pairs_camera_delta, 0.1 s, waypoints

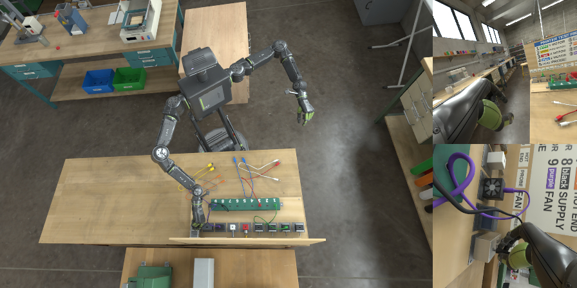R -132 484 1368, -49 78 40, 62 63 -47, 5, tips 14 36 125, 24 56 126, 7 57 126, -10 42 56, -22 41 51. L 514 -130 1400, -6 88 46, -36 -45 82, 13, tips 15 -27 124, 15 -67 126, 6 -43 74, -10 -40 66, -22 -39 59. Base. Camera 1492, -15 -43 -89

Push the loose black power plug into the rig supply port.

R: position x=+0 y=+0 z=+7 rotation rx=+0.0 ry=+0.0 rz=+0.0 grip=-5 thumb thumb_x=+3 thumb_y=+16 thumb_z=-6 index index_x=-1 index_y=-9 index_z=-3 middle middle_x=-1 middle_y=-8 middle_z=-4 ring ring_x=+1 ring_y=-1 ring_z=+1 little little_x=+0 little_y=+0 little_z=+0 | L: position x=+0 y=+0 z=+0 rotation rx=+0.2 ry=-0.7 rz=-0.4 grip=+1 thumb thumb_x=+0 thumb_y=+0 thumb_z=+0 index index_x=+0 index_y=+0 index_z=+0 middle middle_x=+0 middle_y=+0 middle_z=+0 ring ring_x=+0 ring_y=+0 ring_z=-2 little little_x=+0 little_y=+0 little_z=+0 | base forward=+0 left=+0 turn_left=+0.0
